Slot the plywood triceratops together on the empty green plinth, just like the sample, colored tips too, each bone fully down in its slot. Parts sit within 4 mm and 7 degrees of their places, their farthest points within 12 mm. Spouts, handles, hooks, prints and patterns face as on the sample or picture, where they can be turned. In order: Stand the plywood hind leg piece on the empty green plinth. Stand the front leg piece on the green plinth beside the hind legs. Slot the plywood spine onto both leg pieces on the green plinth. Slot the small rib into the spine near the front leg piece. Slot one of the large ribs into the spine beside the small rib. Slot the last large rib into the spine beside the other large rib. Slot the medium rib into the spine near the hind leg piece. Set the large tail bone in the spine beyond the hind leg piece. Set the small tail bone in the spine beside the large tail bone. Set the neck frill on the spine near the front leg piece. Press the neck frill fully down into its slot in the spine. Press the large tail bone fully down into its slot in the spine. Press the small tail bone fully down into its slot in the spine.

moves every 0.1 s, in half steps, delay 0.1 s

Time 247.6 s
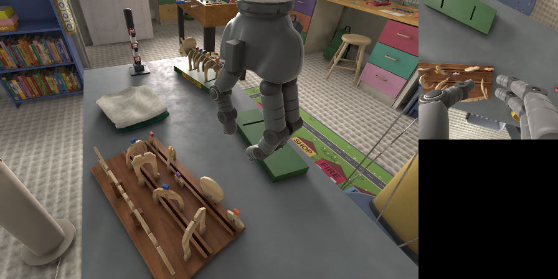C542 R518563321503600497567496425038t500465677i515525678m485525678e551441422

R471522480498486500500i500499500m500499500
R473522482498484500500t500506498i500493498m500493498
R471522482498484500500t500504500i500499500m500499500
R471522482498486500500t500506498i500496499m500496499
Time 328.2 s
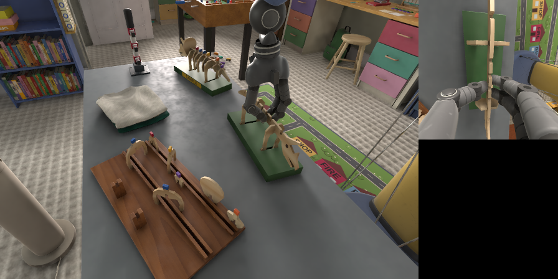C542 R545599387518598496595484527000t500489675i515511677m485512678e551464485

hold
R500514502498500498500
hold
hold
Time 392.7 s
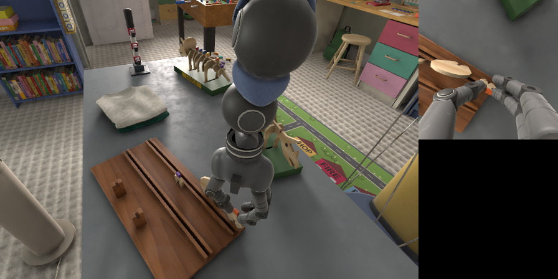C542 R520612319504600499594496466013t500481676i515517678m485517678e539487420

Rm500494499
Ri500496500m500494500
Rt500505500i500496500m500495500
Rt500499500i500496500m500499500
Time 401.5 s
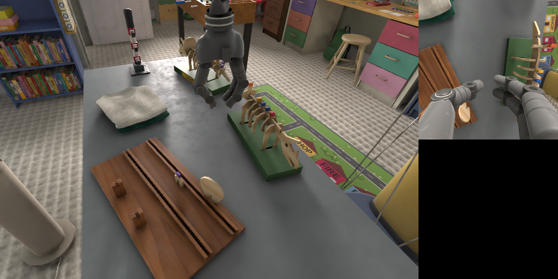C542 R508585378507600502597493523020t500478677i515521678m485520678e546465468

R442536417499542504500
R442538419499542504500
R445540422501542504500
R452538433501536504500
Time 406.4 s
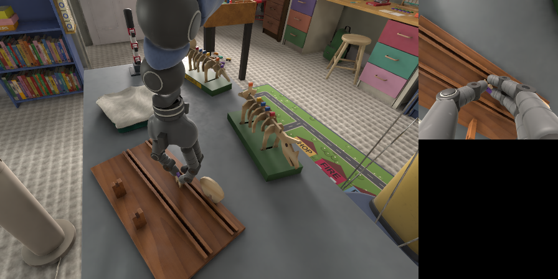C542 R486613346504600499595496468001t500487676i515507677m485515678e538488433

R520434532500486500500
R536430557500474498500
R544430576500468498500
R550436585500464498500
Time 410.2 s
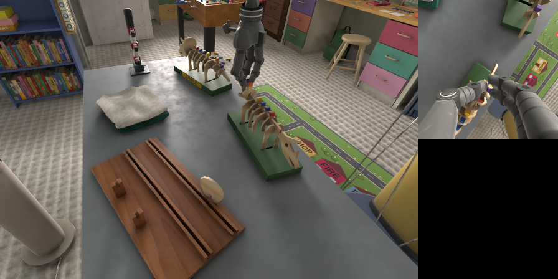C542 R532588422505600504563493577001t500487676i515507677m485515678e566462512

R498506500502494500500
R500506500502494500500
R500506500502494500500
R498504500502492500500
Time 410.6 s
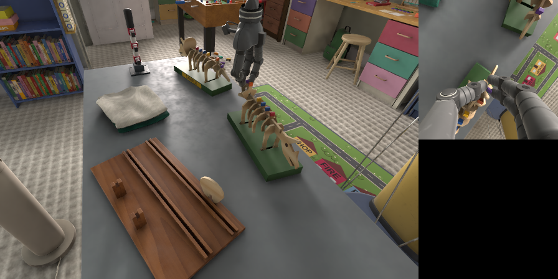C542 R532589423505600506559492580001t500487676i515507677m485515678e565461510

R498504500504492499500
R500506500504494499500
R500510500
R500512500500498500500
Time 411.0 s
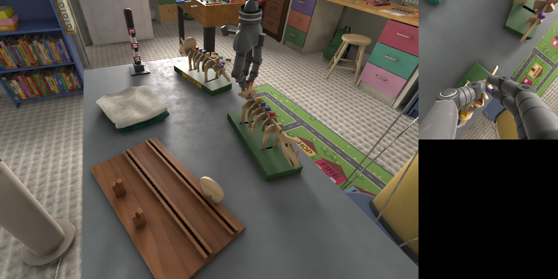C542 R532589423505599509555490583001t500487676i515507677m485515678e563461508

R500512500
R500512500
hold
R500504500
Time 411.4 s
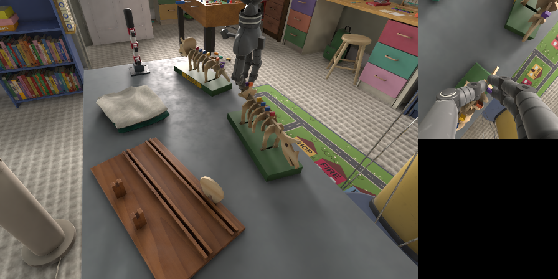C542 R532592423505600508555490583001t500487676i515507677m485515678e563462508

hold
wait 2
Rt500501500m500497499
Rt500501500m500499500
Rt500498500i500502500m500502500
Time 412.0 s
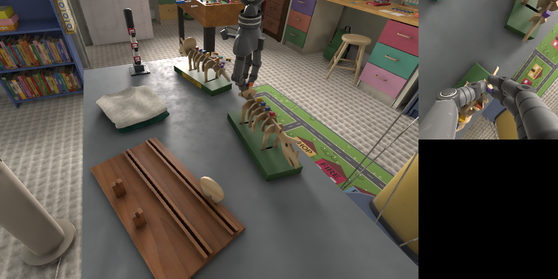C542 R532592423505600508555490583002t500487676i515507677m485515678e563462508

Rt500497500i500503500m500503500
Rt500496500i500505500m500504500
hold
Rt500498500m500500499
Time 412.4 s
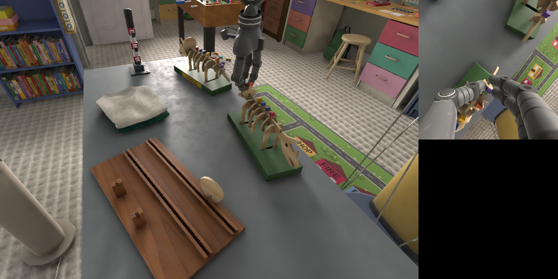C542 R532592423505600508555490583009t500483676i515511676m485519678e563462508

Ri500505501m500499500
Rt500498500i500505501
hold
Ri500503501
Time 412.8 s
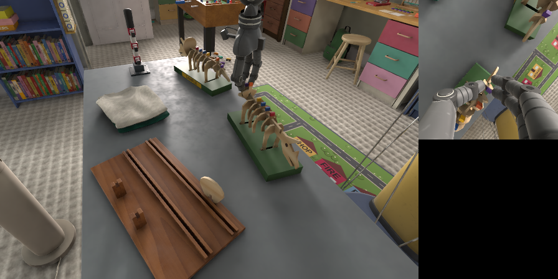C542 R532592423505600508555490583014t500481676i515517678m485518678e563462508

hold
hold
R500482500t500496500i500504500m500503500
R499458496i500504500
R491442471m500503500e502460483
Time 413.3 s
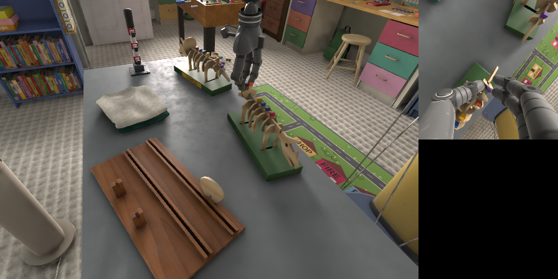C542 R531587423505600508555490583019t500478676i515520678m485520678e564460509

R485442442500502500500
R474458412500504500500
R470484398500504500500
R469502392500504500500e454492398
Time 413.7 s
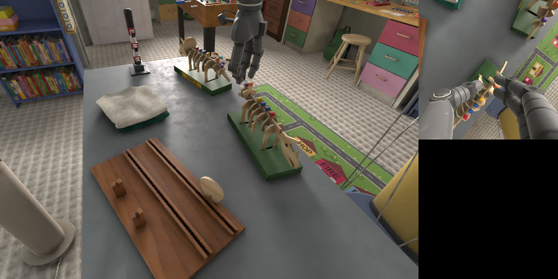C542 R527579407505600508557490582022t500477676i515521678m485521678e558455495

R469510390e456498397
R469514392498504502500e460504398
R469518392e463512402
R469518392498504502500e467512401
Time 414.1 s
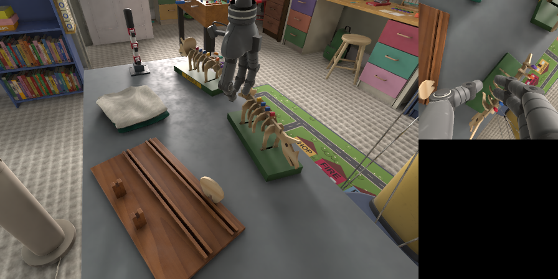C542 R520581384505600508559491580022t500477676i515521678m485521678e550455473

R470520394498504502500e471516400
R470520394498504502500e476518403
R470524394e479520400
R470524396498504502500e483522397
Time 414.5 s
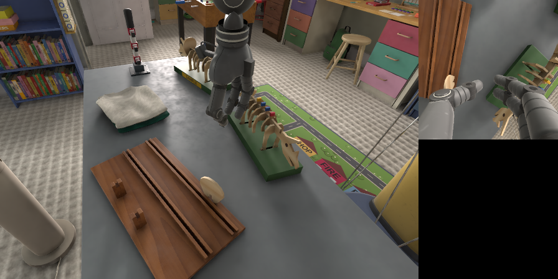C542 R514585361505600508561491579022t500477676i515521678m485521678e544459451

R470528398e487524400
R474526412498502502500e492522412
R479526427498502502500
R482528439
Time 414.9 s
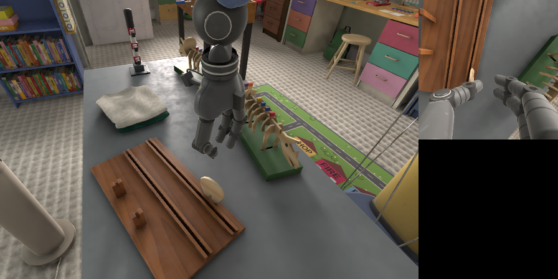C542 R509590342505600507563491577022t500477676i515521678m485521678e542464431

R486532446498502502500
R489538461
R493540479
R499528494
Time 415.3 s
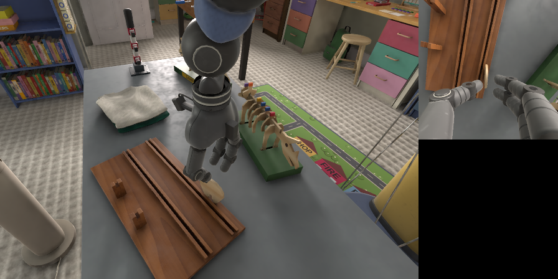C542 R506598333504600507563492577022t500477676i515521678m485521678e541471421

hold
hold
R501500504
hold
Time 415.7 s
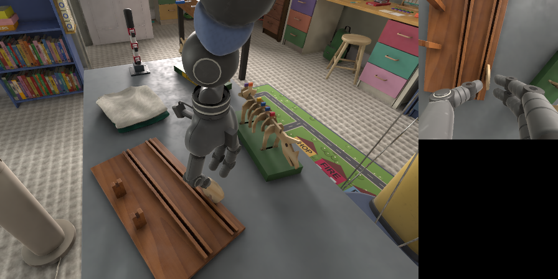C542 R506599333504600507563492577022t500477676i515521678m485521678e541472421

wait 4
R501500504
hold
R501500504
hold
hold
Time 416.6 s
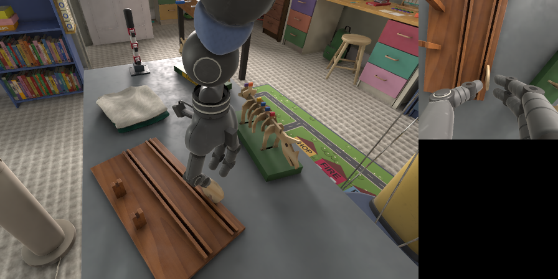C542 R506599333504600507563492577022t500477676i515521678m485521678e541471421

R501510504498502500500
R501520506496502499500t500503500i500496500m500496500
R501526506t500502500i500498500m500498500
R501528504t500506498i500495498m500495498
R502530500t500501500i500499500m500499500
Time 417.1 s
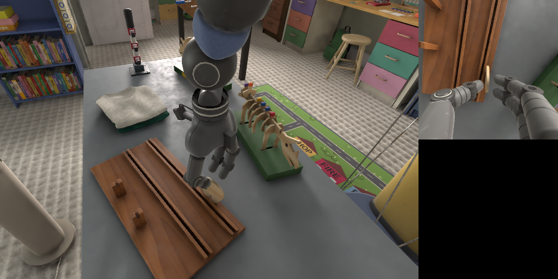C542 R506603333505600505564493577017t500479676i515519678m485519678e540475423

R502528502t500505499i500495499m500495499
R500522502t500500501i500500501m500500501
R501518504t500502499i500498499m500498499
R500512502t500498501i500502501m500502501
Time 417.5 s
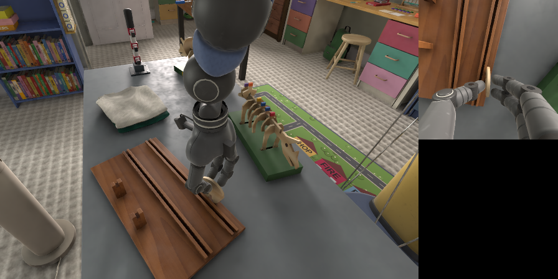C542 R506608333505600505564493577011t500482676i515516677m485516678e540478422

hold
hold
Rt500502500i500497500m500496500
Rt500504500i500495500m500495500
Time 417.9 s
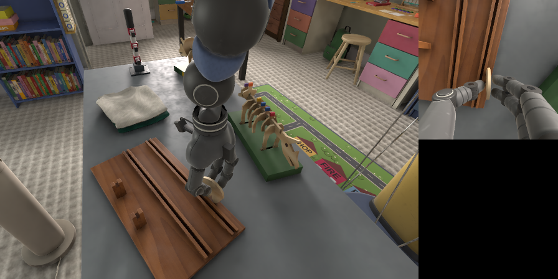C542 R506609333505600505564493577013t500481676i515517678m485517678e540478422

Ri500495500m500495500
Rt500504501i500495500m500495500
Rt500504501i500495500m500495500
Rt500499500i500495500m500494500
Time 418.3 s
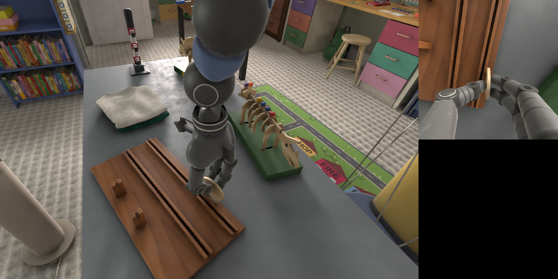C542 R506609333505600505564493577003t500486677i515512678m485511679e540478422

Rt500503498i500498498m500497498
Rt500509496i500494497m500494497
Rt500516493i500492495m500492495
Ri500490496m500491496
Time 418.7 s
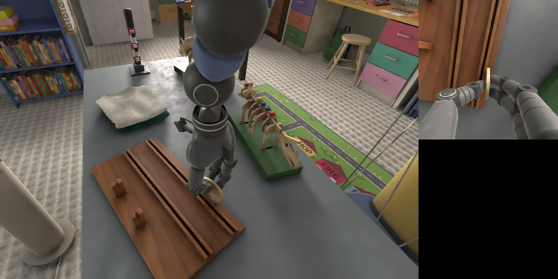C542 R506609333505600505564493577001t500486676i515510678m485510678e540478422

Rt500514494m500490496
hold
hold
R503480503t500519490i500484493m500484493
R508460506500496500500t500521489i500483492m500483492
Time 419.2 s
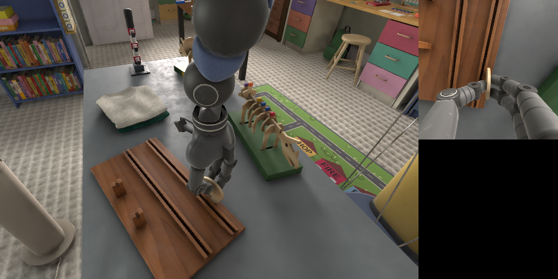C542 R506609333505600505564493577001t500487676i515511678m485510678e540478423

R525440519500484500500e508446525
R547434534500470500500e512430542
R565432549500460500500
R573442557502454498500
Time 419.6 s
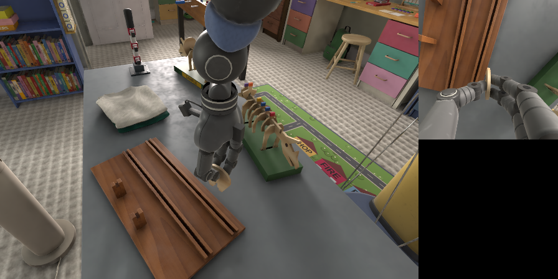C542 R513596338503600505552494585000t500488676i515510677m485510678e542465431

R577448560502452498500
R579452560502450498500
R580456562502450498500
R582458561501448496500e525442556
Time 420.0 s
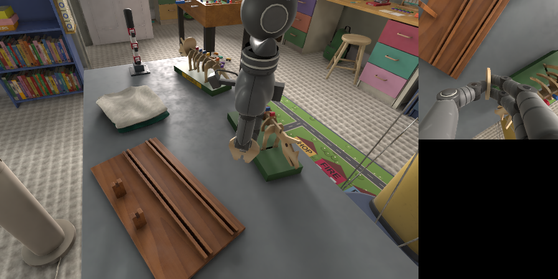C542 R528585350501600507520493598000t500488676i515510677m485510678e546453445

R580464562501448496500
R577468560502450498500
R570482554502456498500
R559494544502464498500
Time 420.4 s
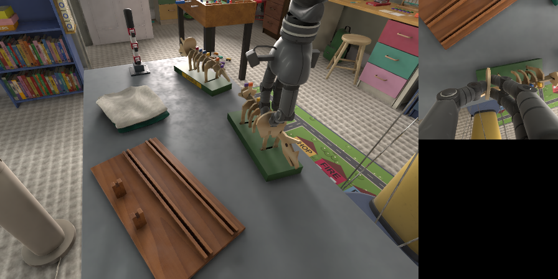C542 R544578363499600507484493598000t500488676i515510677m485510678e550444456

R538516530502476498500
R520528516502486498500
R508524506
hold
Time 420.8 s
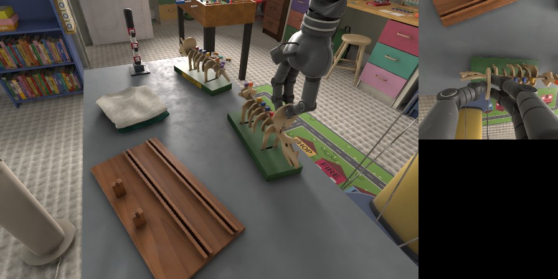C542 R551580368498600508468492595000t500488676i515510677m485510678e550445459

R500504502
R500502502
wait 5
R500504500
hold
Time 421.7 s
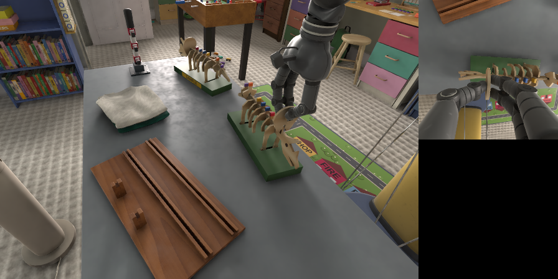C542 R552581368499600508469492595000t500488676i515510677m485510678e550445459

Re503492495
hold
hold
R499506504
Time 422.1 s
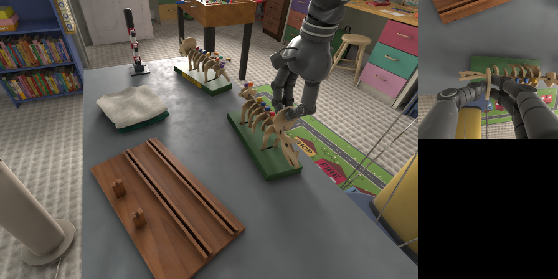C542 R552581368499600508469492595000t500488676i515510677m485510678e551445458

R497510507
R497514507500498498500
R499514504
R500512502
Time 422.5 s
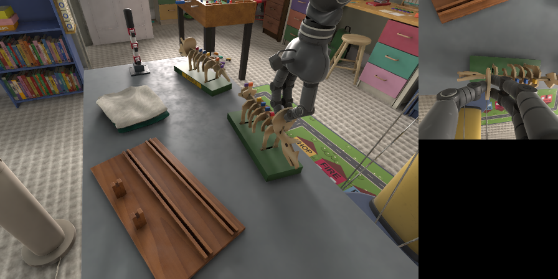C542 R551583369499600508468492594000t500488676i515510677m485510678e550446459

R500510500
R500508500
hold
hold
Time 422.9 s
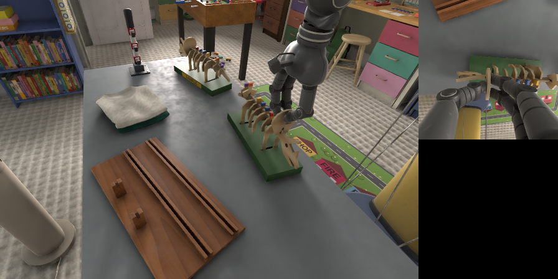C542 R551584369499600508468492594000t500488676i515510677m485510678e550447458

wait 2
R500506502
R500504502t500516493i500487495m500487495
Rt500505498i500496499m500495499
Rt500499500i500501500m500501500
Rt500498500i500502500m500502500
Rt500497500i500503500m500503500
Rt500496500i500504500m500504500
hold
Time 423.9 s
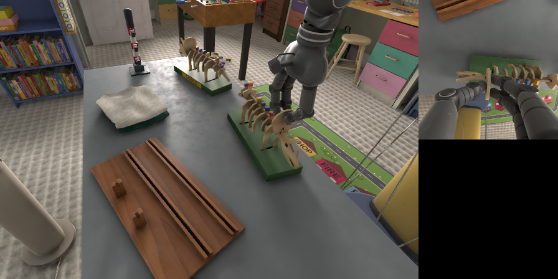C542 R551584369499600508468493594006t500484676i515513678m485513678e550447458

Rt500499500i500503500m500504500
Rt500499500i500503500m500503500
hold
hold
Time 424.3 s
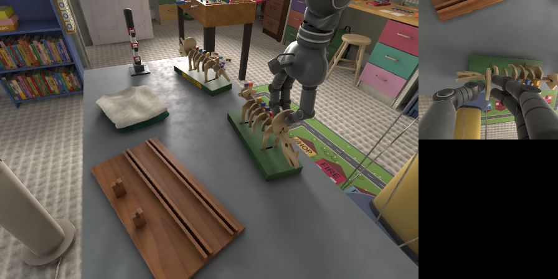C542 R551584369499600508468493594013t500481676i515517678m485517678e550447458

Rm500501500
Rt500499500
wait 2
R500490500t500491500i500509500m500509500
R500478500t500483500i500517500m500517500
R500470502t500476500i500524500m500524500
R501472504t500474500i500527500m500527500
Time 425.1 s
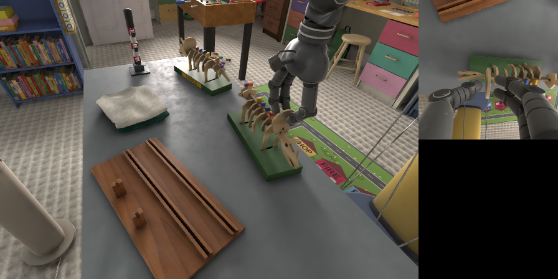C542 R551581368499600508468493594037t500469676i515529678m485529678e551444459

R499472504498502500500t500473500i500528500m500528500
R497474507496502499500t500473500i500528500m500528500
R498484511493502497500t500480500i500521500m500521500
R497494515493502497500
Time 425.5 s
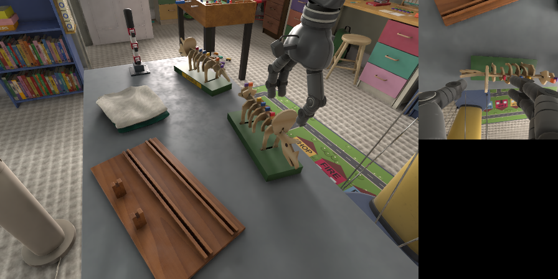C542 R551575370500600506469495595104t500436677i515562679m485563679e553442465

R498502517491502496500
R495504515491502496500
R496506517491504496500
R497504515491504498500e510506543
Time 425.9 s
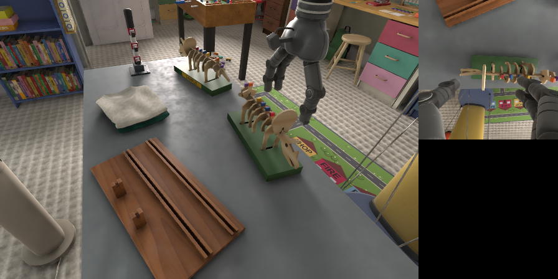C542 R550575372502600500470501595119t500429677i515570678m485570679e554445474

R498504517489504498500
R498504517489502496500
R498506517491502496500
R495506515491504498500
